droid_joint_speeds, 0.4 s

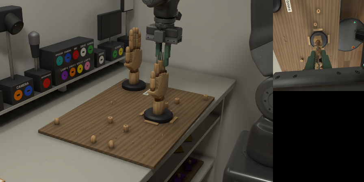R joints 15 25 93 0 62 -101, 460 -174 216, 0 0 -100, -100 6 0, 16. Torso joints 480. Base. Camera 55 940 585, 38 -85 -38, -91 -42 3

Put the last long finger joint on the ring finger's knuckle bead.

[0.00, 0.00, 0.00, 0.00, 0.00, 0.00, 0.69, 0.000, 0.000, 0.000, 0.000]
